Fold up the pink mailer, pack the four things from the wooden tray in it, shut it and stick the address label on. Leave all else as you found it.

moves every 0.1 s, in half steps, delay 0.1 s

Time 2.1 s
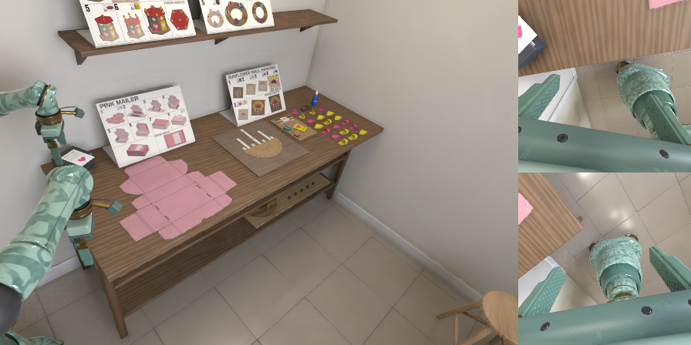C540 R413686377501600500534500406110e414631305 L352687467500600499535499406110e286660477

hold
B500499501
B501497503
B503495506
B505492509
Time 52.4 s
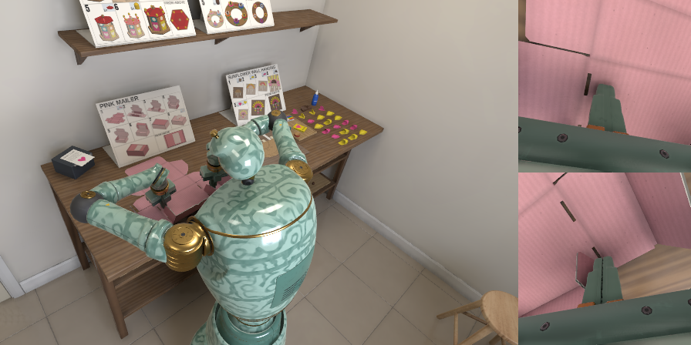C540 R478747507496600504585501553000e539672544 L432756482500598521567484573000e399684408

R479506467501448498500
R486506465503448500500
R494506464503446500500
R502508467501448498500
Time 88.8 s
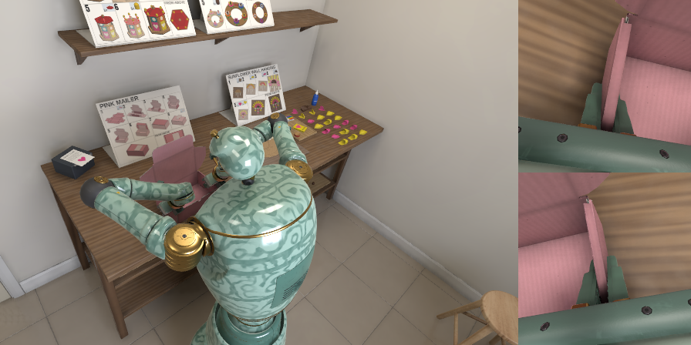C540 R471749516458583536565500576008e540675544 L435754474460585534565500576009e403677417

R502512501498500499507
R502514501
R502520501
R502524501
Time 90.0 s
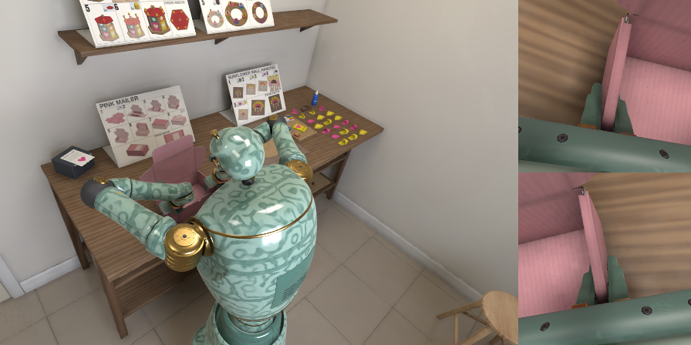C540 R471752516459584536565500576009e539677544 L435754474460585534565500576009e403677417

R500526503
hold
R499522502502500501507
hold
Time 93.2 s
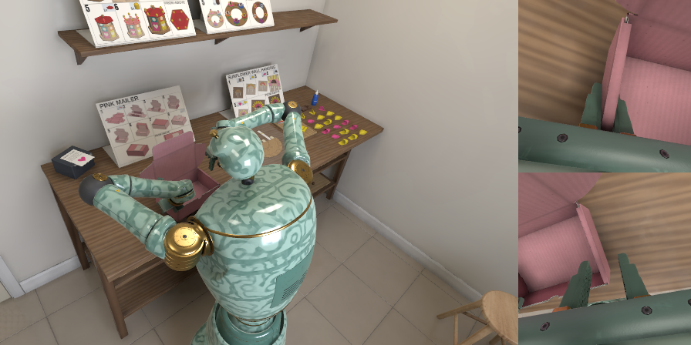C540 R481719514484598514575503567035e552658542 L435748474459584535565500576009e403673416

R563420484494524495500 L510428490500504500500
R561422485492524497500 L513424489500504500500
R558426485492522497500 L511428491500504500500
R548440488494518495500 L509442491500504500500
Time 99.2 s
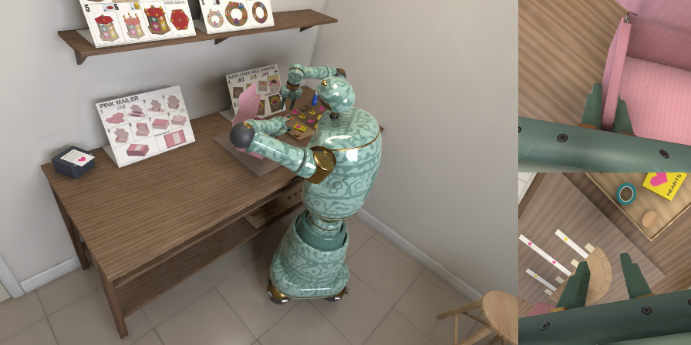C540 R562712648496600507599503510040e629668675 L513726557449584520537500593009e504658487

R516554596498564499508
R516554596498566499500
R516554596497566500510
R516554596497564500500
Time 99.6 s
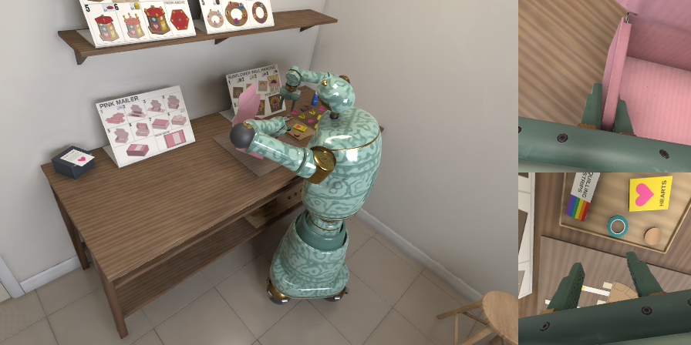C540 R565723668500600504593502463055e637676675 L513726557449584520537500593009e504658487

R518554595497562500503
R516550586499558502500
R512540568499546502500
R507522542500528503500
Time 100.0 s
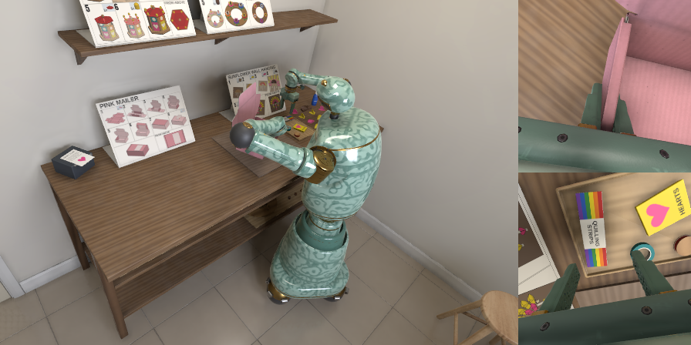C540 R569735688501600500566500425068e640680675 L513726557449584520537500593009e504658487

hold
hold
hold
hold
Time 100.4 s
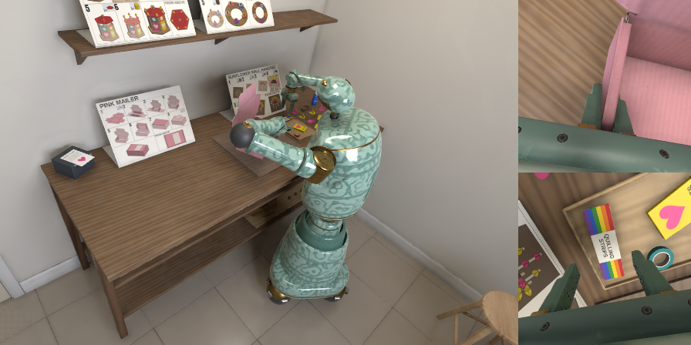C540 R570738693500600500557500418068e640681675 L513726557449584520537500593009e504658487

hold
hold
R498498499
hold
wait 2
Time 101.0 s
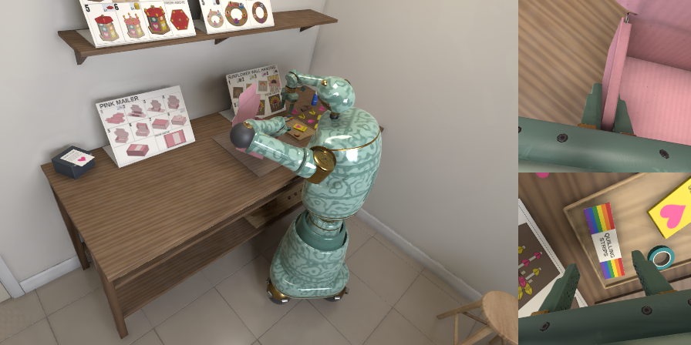C540 R569738693500600500557500418068e639681675 L513726557449584520537500593009e504658487

R518526503500498500500
R534554508500496500492
R531564508500496500500
R518560506
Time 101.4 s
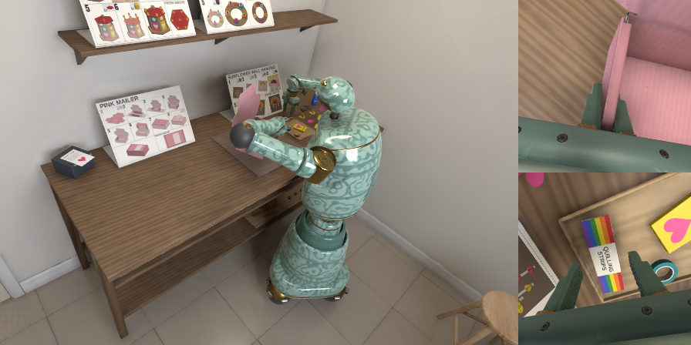C540 R574746694500600500558500419060e642682674 L513726557449584520537500593009e504658487

R509546501
R504532501
R500514503
R498504503500500500485
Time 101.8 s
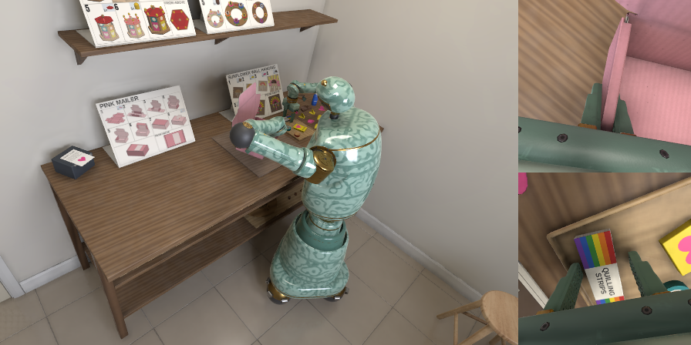C540 R575755695500600500559500419060e643684674 L513726557449584520537500593009e504658487

R496500502
R498498503
hold
R500498500
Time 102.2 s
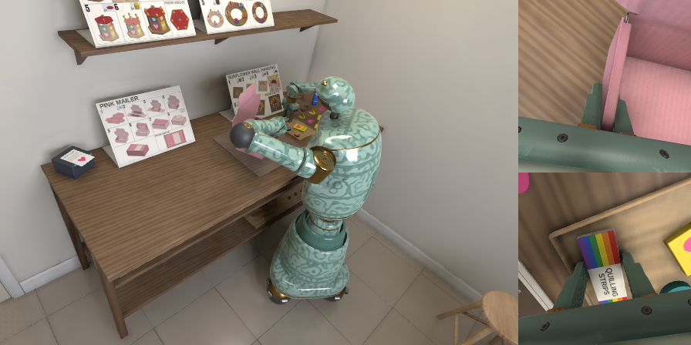C540 R575755696500600500559500419045e642684674 L513726557449584520537500593009e504658487

R500500500500500500487
hold
hold
hold
R500494500
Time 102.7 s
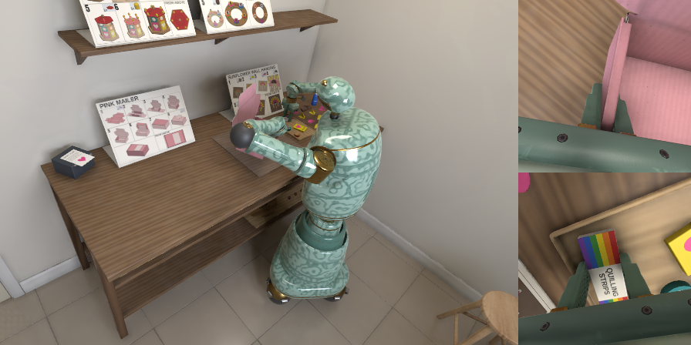C540 R575755696500600500559500419039e641684674 L513726557449584520537500593009e504658487

R500470500500500500490
R501442498
R501430498
R501436498
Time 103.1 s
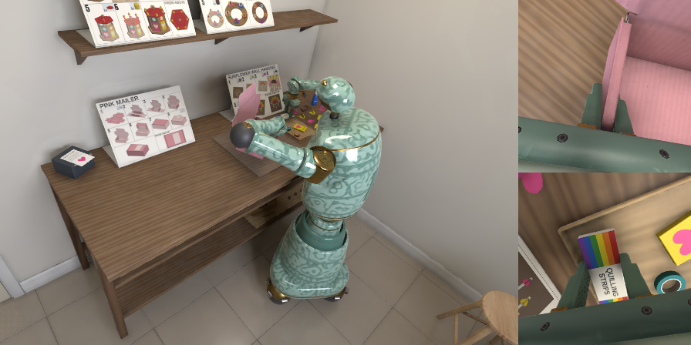C540 R575747696500600500559500419039e643683674 L513726557449584520537500593009e504658487

R500460500
hold
hold
R501498498
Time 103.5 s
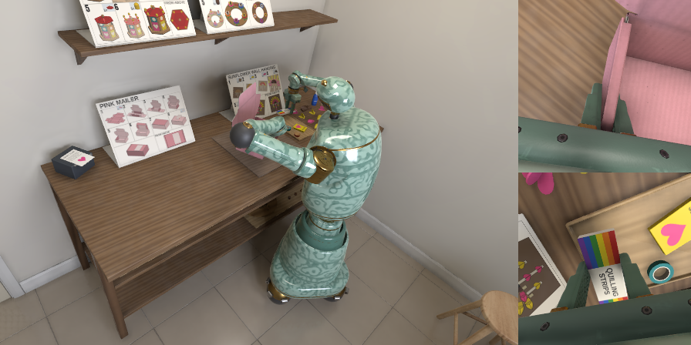C540 R575740696500600500559500419039e643682674 L513726557449584520537500593009e504658487

hold
R499496494
R488486466500498500500
R474472434500494500500
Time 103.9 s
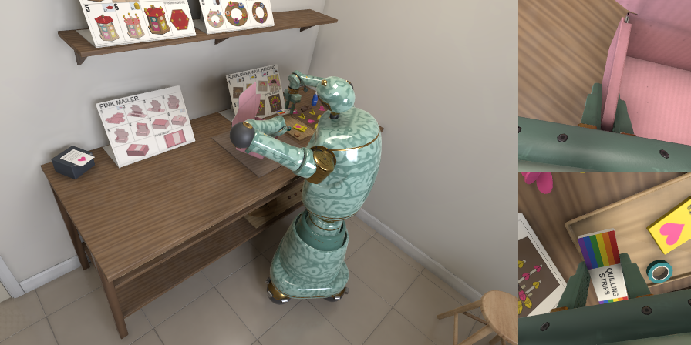C540 R574740695500600500559500419039e643682674 L513726557449584520537500593009e504658487

R462458406500492500500
R457448389499492502500
R453444384497492500500
R454442383498492499500
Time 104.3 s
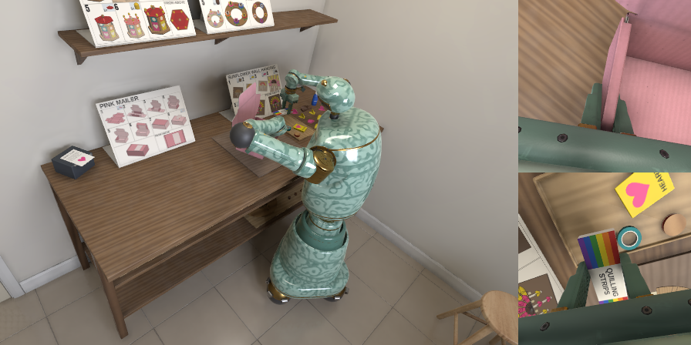C540 R566730674500600501563501423039e639680675 L513726557449584520537500593009e504658487

R453440381498492499500e431460507
R454440383497490500500e421454499
R453440384497490500500
R453442384497492500500
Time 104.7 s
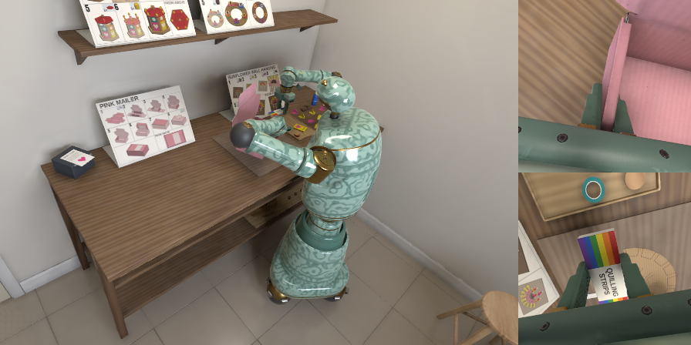C540 R556718649500600501568500427039e625672675 L513726557449584520537500593009e505658487

R453442381498492499500
R454442383500492500500
R453442381499492502500
R452446379497490500500
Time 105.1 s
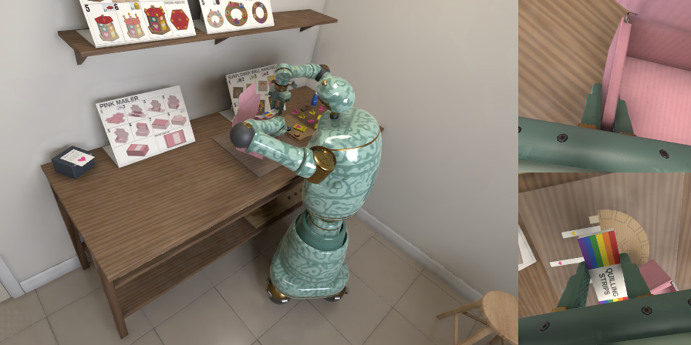C540 R546705624500600501572501431039e603663671 L513726557449584520537500593009e505658487

R452466376497490500500
R452490376497492500500
R458526395497494500500
R467558419497494500500
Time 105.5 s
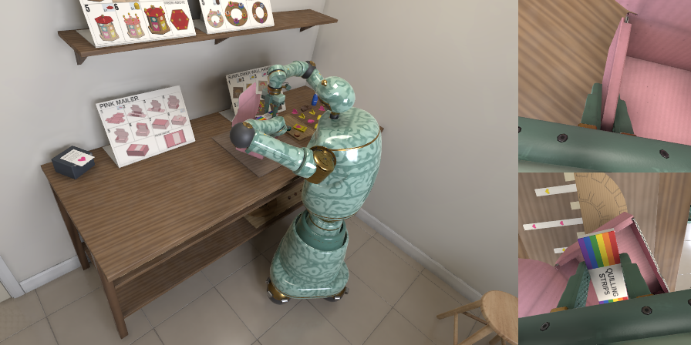C540 R535701599501600501577500436039e581656657 L513726557449584520537500593009e505658487

R481578454
R494584481
R501578496
R501564498
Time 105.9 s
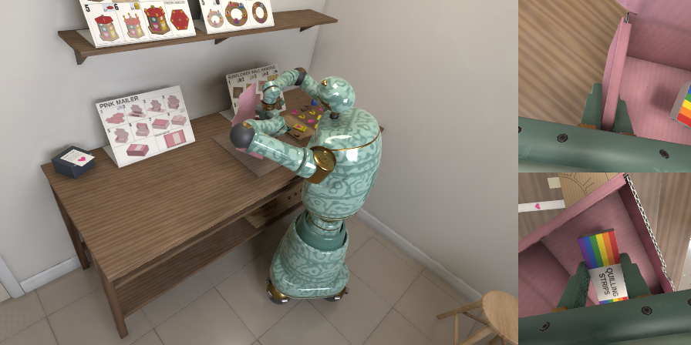C540 R532717590501600500578500437039e570664651 L513726557449584520537500593009e505658487

R500546500
R500532500
R500518500
R501506498502500501514
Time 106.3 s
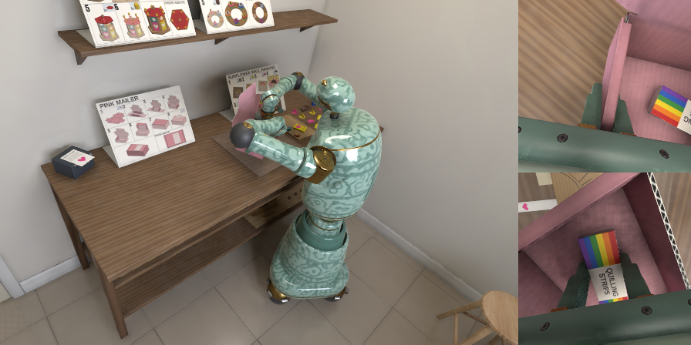C540 R532727590501600500578499437039e569671652 L513726557449584520537500593009e505658487

R501498498500500500513
hold
R502500501
hold
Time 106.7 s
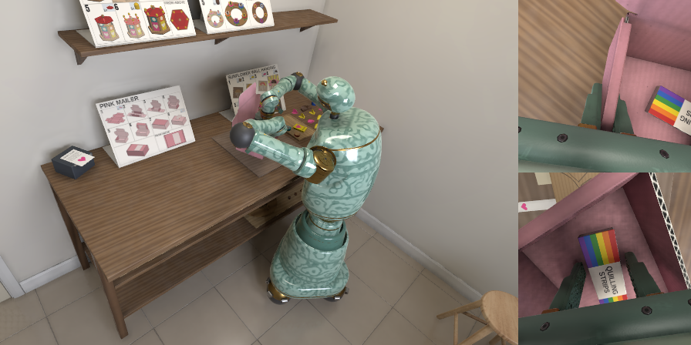C540 R532727590501600500578499437052e569671652 L513726557449584520537500593009e505658487

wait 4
R503498500
hold
hold
hold
R501462498
R502424501500500503500
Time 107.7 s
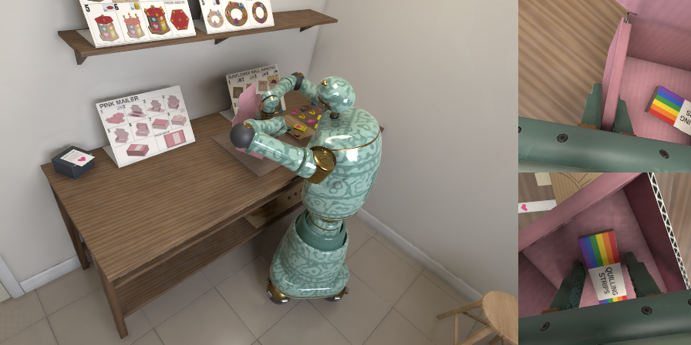C540 R532727590501600500578499437052e569671652 L513726557449584520537500593009e505658487

R503398510499502504500
R505396524496506509500
R511428560486516522500
R515472598480526535500
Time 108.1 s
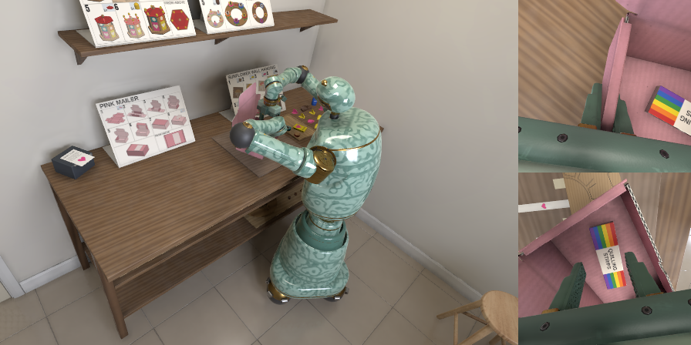C540 R532708593496600498577502436052e574661654 L513726557449584520537500593009e505658487

R519502620478532536500
R520514621482536531500
R517526619489536515500
R514540619496536495500
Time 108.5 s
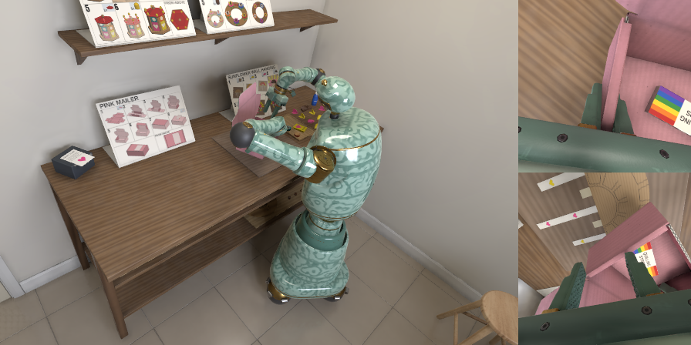C540 R536706616470594487559508419052e603671672 L513726557449584520537500593009e504658487

R514554614504538474500
R523564604509538457500
R550564588509540457500
R580560573508542466513
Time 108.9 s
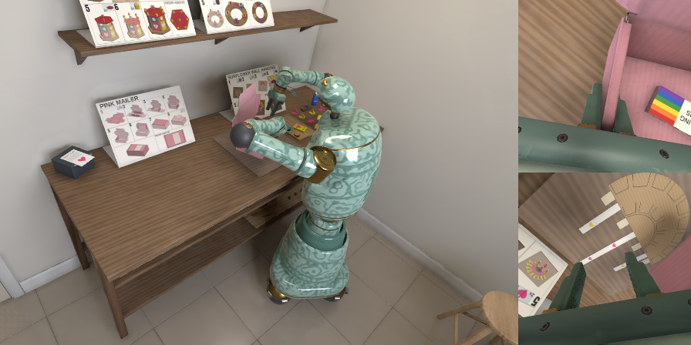C540 R540717641482598495535502406052e613675675 L513726557449584520537500593009e505658487

R605550557505542479500
R616542545504542488521
R614538544502542494500
R614538551501544496500
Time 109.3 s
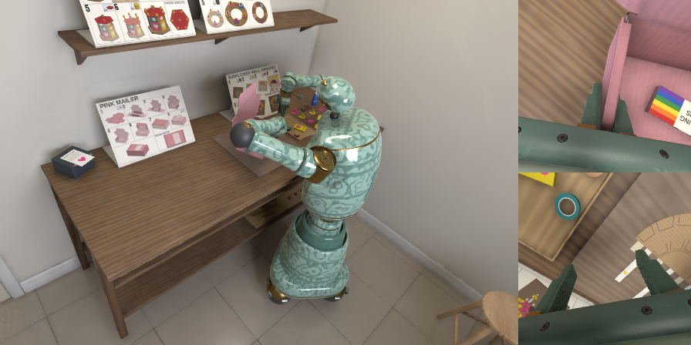C540 R560728655498600501505501400078e630680676 L513726557449584520537500593009e505658487

R609538557500544497500
R604536561500544497500e613520461
R592532557498540499500e591520460
R575526547498534499505e569516463
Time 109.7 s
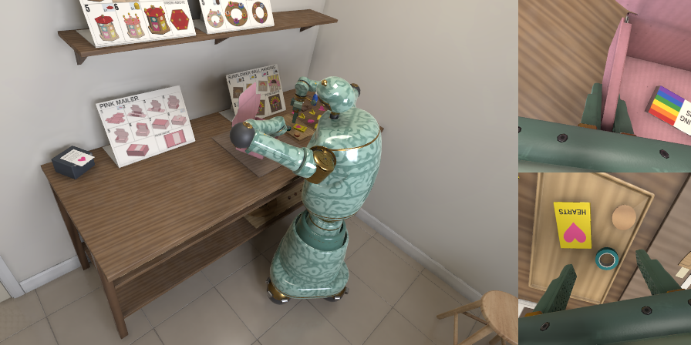C540 R583737667499600501472500404078e656684669 L513726557449584520537500593009e504658487

R544514527501520498500
R517504507501506498500
hold
R498500499500500500505
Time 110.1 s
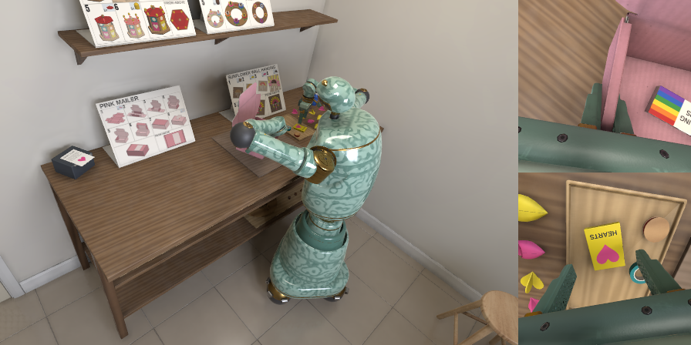C540 R594740673500600500457500410078e666686664 L513726557449584520537500593009e505658487

R500500500500500500505
R501498498500500500497
hold
R500500500
